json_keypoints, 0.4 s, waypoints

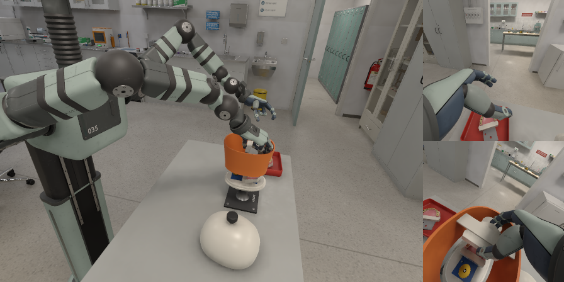R 556 222 1079, -8 40 -91, 99 14 -2, 54, tips 13 6 104, 21 73 105, 5 71 105, -8 37 47. L 541 453 1101, 54 -54 -65, -72 -70 -1, 62, tips 12 -2 105, 20 -77 106, 5 -77 105, -9 -34 55. Base. Camera 665 -438 1448, -33 82 -47, 92 40 4
{"right": {"points": [565.1, 173.2, 1188.7, 519.2, 216.4, 1080.1, 592.4, 227.0, 1078.6], "thumb": [12.7, 5.7, 104.5], "index": [20.6, 73.5, 105.2], "middle": [5.3, 71.3, 104.8], "ring": [-8.3, 36.6, 47.1]}, "left": {"points": [476.6, 518.2, 1178.8, 511.3, 424.4, 1100.7, 570.6, 481.8, 1101.8], "thumb": [12.1, -2.1, 104.8], "index": [19.8, -77.2, 105.8], "middle": [5.2, -77.2, 105.2], "ring": [-8.5, -33.8, 55.0]}, "base": [0.0, 0.0, 0.000]}

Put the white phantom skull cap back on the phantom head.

{"right": {"points": [565.1, 174.3, 1151.2, 527.1, 218.8, 1042.4, 585.5, 227.1, 1041.4], "thumb": [14.6, 33.6, 99.7], "index": [18.7, 59.5, 104.2], "middle": [6.4, 58.4, 102.1], "ring": [-8.2, 36.6, 47.2]}, "left": {"points": [475.9, 518.3, 1178.3, 504.8, 417.9, 1100.8, 576.8, 488.2, 1101.8], "thumb": [13.1, 10.7, 102.8], "index": [19.9, -88.4, 104.7], "middle": [5.2, -89.7, 105.2], "ring": [-8.6, -33.8, 55.1]}, "base": [0.0, 0.1, 0.000]}
